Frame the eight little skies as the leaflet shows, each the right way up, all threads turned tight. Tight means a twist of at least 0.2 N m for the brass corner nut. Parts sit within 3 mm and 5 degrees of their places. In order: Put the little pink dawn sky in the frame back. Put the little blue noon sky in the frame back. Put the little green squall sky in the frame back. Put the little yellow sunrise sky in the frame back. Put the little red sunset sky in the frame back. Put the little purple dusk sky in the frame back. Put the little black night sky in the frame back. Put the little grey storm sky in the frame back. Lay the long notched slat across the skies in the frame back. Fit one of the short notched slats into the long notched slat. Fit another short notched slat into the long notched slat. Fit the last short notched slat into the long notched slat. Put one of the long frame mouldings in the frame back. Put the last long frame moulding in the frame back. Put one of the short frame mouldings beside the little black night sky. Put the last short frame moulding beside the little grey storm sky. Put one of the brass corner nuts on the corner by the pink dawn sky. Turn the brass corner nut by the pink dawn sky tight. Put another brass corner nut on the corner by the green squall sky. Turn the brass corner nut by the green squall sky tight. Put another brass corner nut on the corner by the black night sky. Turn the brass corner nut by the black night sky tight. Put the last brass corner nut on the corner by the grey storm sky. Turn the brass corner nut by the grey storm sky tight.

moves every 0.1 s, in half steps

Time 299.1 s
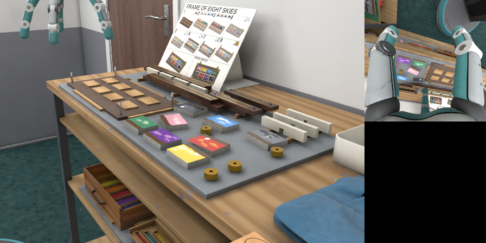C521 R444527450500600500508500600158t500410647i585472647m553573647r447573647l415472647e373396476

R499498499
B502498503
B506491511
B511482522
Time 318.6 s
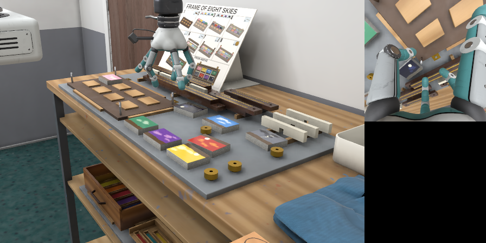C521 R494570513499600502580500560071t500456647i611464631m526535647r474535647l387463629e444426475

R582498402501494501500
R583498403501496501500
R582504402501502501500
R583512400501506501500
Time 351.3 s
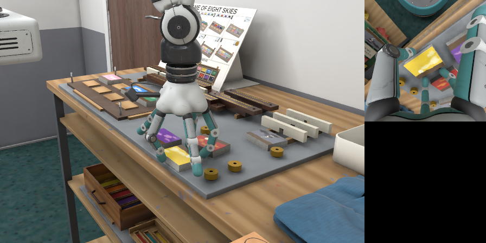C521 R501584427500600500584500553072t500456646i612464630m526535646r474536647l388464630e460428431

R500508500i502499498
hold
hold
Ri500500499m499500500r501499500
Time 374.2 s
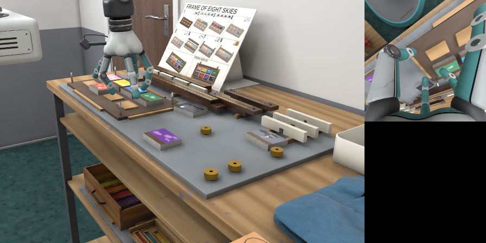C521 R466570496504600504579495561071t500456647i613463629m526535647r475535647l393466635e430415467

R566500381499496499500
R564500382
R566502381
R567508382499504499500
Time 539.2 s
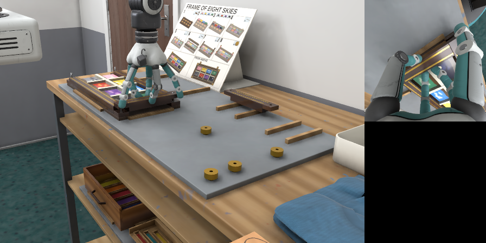C521 R477578503498600498444501583027t500474647i590471645m513515646r489515644l411471645e443425474

R497502497
R498502496501498499500
hold
R497502494501500499500
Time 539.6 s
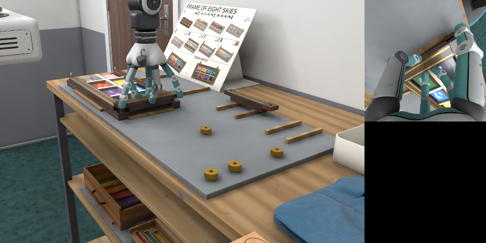C521 R477578503499600498444501583027t500475647i590471645m513515646r489515644l411471645e443424474

hold
R498502496501500499500
Rm501491497r500488495
R501500499
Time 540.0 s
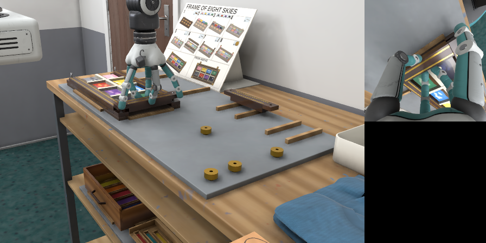C521 R477579503500600499444501583027t500474647i590471645m513515646r489515644l411471645e443424474

hold
R501500499
hold
hold
R500500500
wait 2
R500500497
R498500496
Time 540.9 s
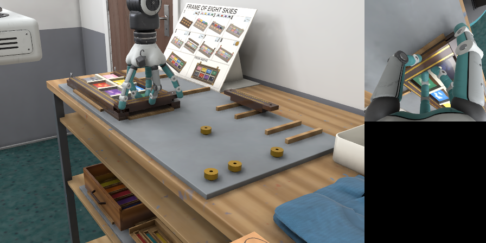C521 R477579503500600499444501583027t500474647i590471645m513515646r489514644l411471645e443424474

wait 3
R500502497
hold
hold
Rm501492496r498489496
R500500497500498500500
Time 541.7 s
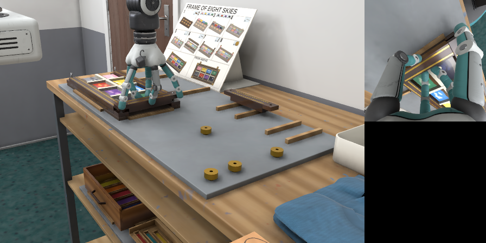C521 R477579503500600499444500583027t500474647i590471645m513515646r489514644l411471645e443424474

hold
R499500499500498500500
hold
R499500499500496500500
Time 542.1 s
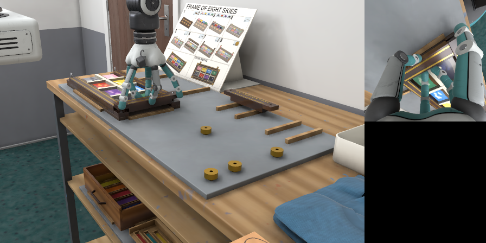C521 R477579503500600499443500582027t500474647i590471645m513515645r489514644l411471645e443424474

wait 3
R500502500
hold
R500502497500500500500
hold
R500502497500500500500
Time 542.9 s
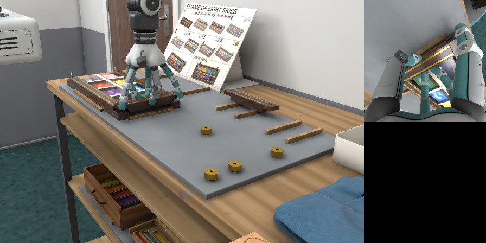C521 R477579503499600499443500582027t500474647i590471645m513515645r489514644l411470645e443425474

hold
hold
hold
hold
hold
hold
hold
hold
hold
hold
hold
hold
hold
hold
hold
hold
hold
hold
hold
hold
Rm502492498r498490497
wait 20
Rt501516492m501492497r497491497
hold
hold
hold
hold
R501502499496500502500
R501500499494500503500
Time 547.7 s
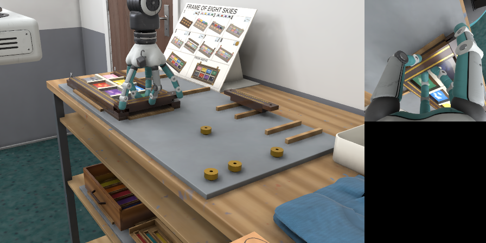C521 R477579503499600498443501582027t500474647i590471645m513515645r489514644l411470645e443425475

R500500500494500503500
R500502500497498503500
hold
R499502499499498501500
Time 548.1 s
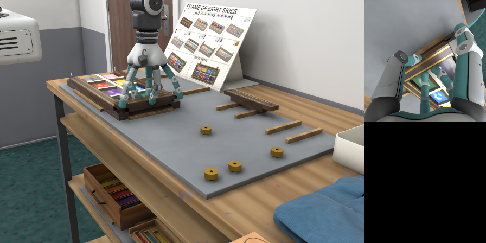C521 R477579503497600496443501582027t500474647i590471645m513515646r489514643l411470645e444425475

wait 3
Rt501516492r497491498
R499502499500500500500
R500502497
hold
hold
R499500499t501511495m500495498r500495499l500501500
Rt500503499m500498500r499498500l500501500
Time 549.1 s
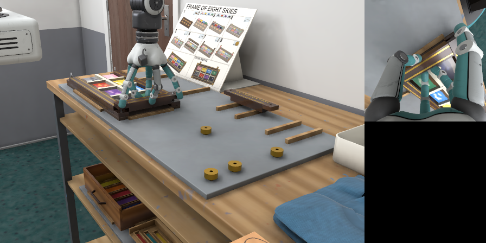C521 R477579503497600496443501582027t500474647i590471645m513515646r489514644l411470645e443425475

Rt500499500m501500500r500501500l500501500
R499498499m501501500r499501500l499500500
R500494497l499500500
R500490497500500500500t500500499m501501500r498501500l500501500
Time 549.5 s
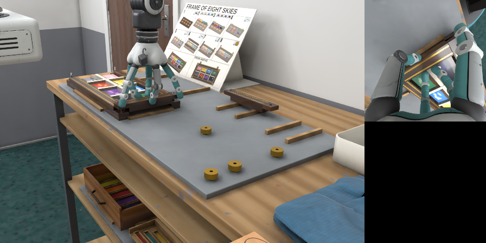C521 R477578503497600496443502582031t500472647i590471645m514517646r488516644l410470645e443425475

R500488497t500498500m502502500r498502500l501501500
R499488499t500497500i502500499m502502500r498502500l499500499
R499492499t500499500i512496493m503505500r497504501l488496493
R500496497i516495490r497504502l487496492
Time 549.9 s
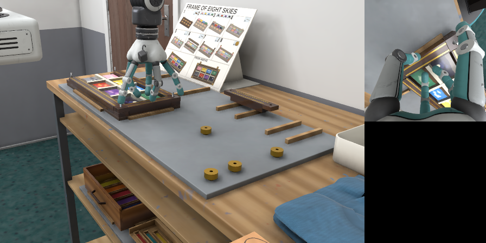C521 R477576503497600496443502582037t500470647i595469642m516520646r486519644l405469642e442424474

Rt500502499i516495489r498504502l483495489
Ri512496491m500502501r498503502l486496490
R500496497t500499500i509497493m500503501r498503501
R504490498500504500500t500499500i506498495l494498495
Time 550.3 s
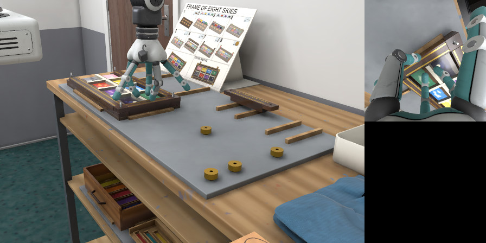C521 R477576503497600496443502582041t500471646i611464631m517523647r483522646l389464631e442424474

R517480499500512500500
R543472501500528500500r500501500
R570468504501544499500i502499498
R595478506501562499500
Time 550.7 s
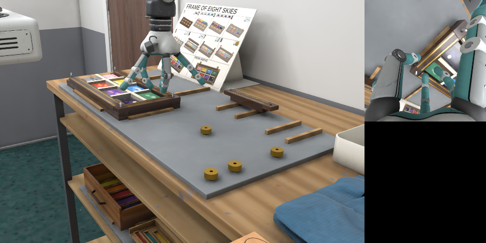C521 R488570504496600497466501594043t500470646i612464630m517524647r483524646l388463630e443423472

R612490505501574499500i502499498
R619498506500580497500
R621498507501580496500
R621498507501580496500
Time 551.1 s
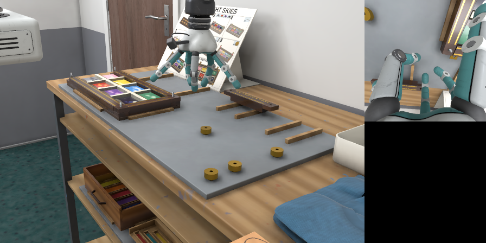C521 R514570506496600500524501597043t500470646i613463629m517524647r483524646l388463630e454432471

R621498507500578494500
R619500509498576496500
R615502508498572496500
R599510507500560497500
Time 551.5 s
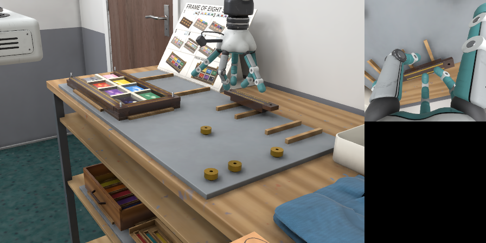C521 R540571508498600500572502570043t500470646i613463629m517524647r483524646l388463630e466445471

R582516505501546496500
R551518503500528497500
R524514500500514497500
R507508498
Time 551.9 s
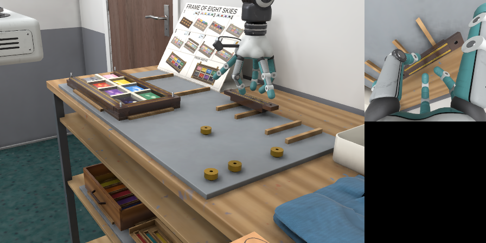C521 R550574509499600500584501555043t500470646i613463629m517524647r483524646l388463630e472456472

hold
hold
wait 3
R497498500
hold
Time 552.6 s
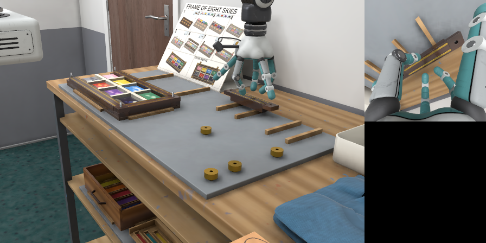C521 R550575509500600500583500555043t500470646i613463629m517524647r483524646l388463630e472456472

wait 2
R499500499
R499504499
R497508500
R497510500
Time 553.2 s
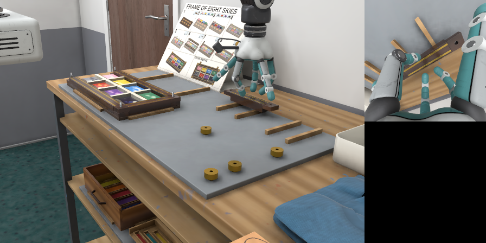C521 R550576509500600500583500555043t500470646i613463629m517524647r483524646l388463630e472457472

R499510499
R500510497
R500510497
R499508499
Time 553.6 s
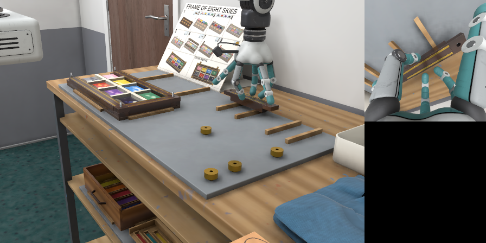C521 R550578509500600500583500555043t500470646i613463629m517524647r483524646l388463630e473459473

R499508499
R499506499
hold
hold
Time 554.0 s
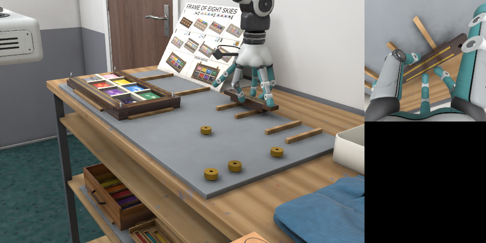C521 R550580509500600500583500555043t500470646i613463629m517524647r483524646l388463630e473459473

Rt500502500m499497500r501498500
Rt500505500m497495500r503496500
hold
Rt500505500m497495500r503496500
Rt500505500m497495500r503496500
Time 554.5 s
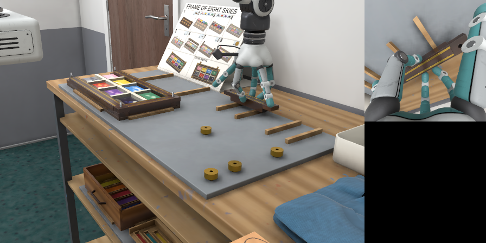C521 R550580509500600500583500555034t500475647i613463629m514520647r485520647l388463630e473459473

Rt500499500m498497500r503496500
Rt500502499m498498499r501499499
Rt500505497i499501501m497496497r502497498l502501502
Rt500510496i495502504m496494496r503496497l506502505
Rt500510495i493502506m496493496r503494497
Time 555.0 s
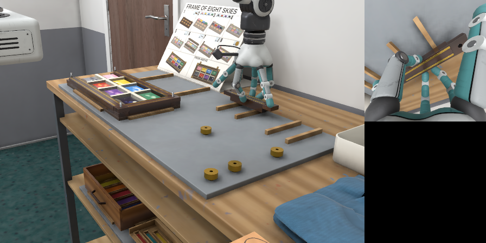C521 R550580509500600500583500555030t500476646i611464631m512518647r487518646l389464631e473459473

Ri494502505l506502505
Rt500509496i494502505l506502505
Ri494502505l506502505
Ri494502504l506502504
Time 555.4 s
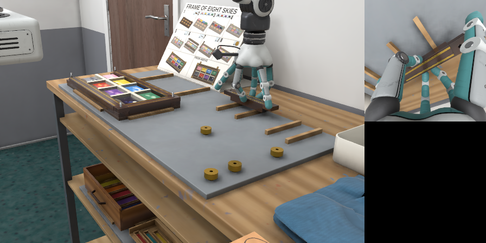C521 R550580509500600500583500555029t500477646i604466637m512518647r487518646l396466637e473459473

Ri494502504m498492496l506502504
R497494500500502500500t500511495i494502504m496490495r504492496l506502504
R492488503t500513494i493502504m496489495r504490495l506502504
R479474508500506500500l505502503
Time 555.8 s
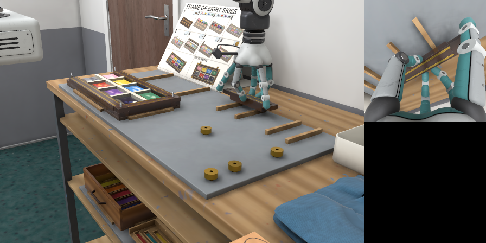C521 R549579510500600500584500554029t500477646i597468641m512518646r488518646l403469642e473459473

R454452523501514499500
R430438541501522499500i496501502
R408446554500530500500i496501502l502500501
R395462558499538501500
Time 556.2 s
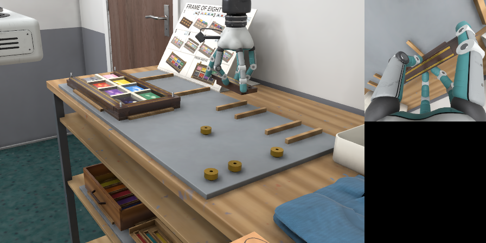C521 R535569518501600500591499541028t500477646i592470644m512518646r488518646l407470644e464445476

R392480561499542501500
R391492563500542500500
R392498561501542501500
R392498561501542501500
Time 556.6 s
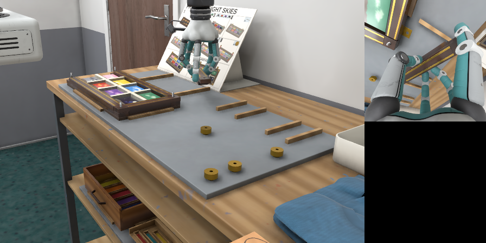C521 R512566532501600500599499510028t500477646i590470645m512517646r488518646l408470644e452437482

R392498561501540501500
R391498560501540501500
R391498560501540501500i499501500m497489495r502490496l501501500
R392498561500540500500
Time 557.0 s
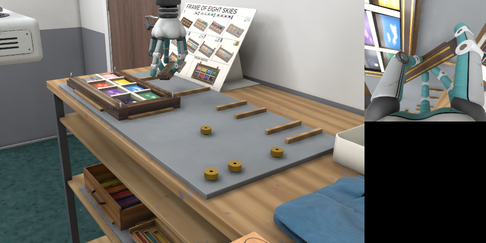C521 R488566546500600500598500480028t500477646i590471645m512517646r488518646l409470644e441433489

R392498561500540500500
R392498561501538501500t500514493l502501501
R392496561501538501500
R394496560501538501500
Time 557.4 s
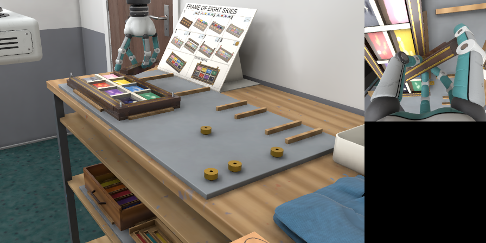C521 R465567560501600500588499453028t500476646i589471645m512517646r487517646l410471645e430432495

R392498561501540501500
R392498561501540501500
R392498561501538501500
R395498558500536500500m498489495
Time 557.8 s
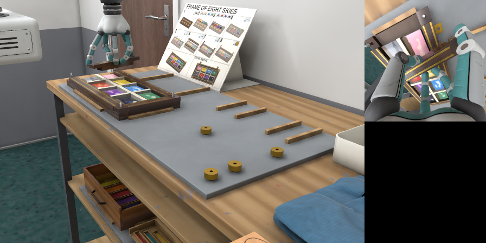C521 R442567574500600500571500429028t500476646i589471645m512517646r487517646l411471645e419435502

R403498552500532500500
R420504543501524501500
R446518529501514501500
R472528515501506501500
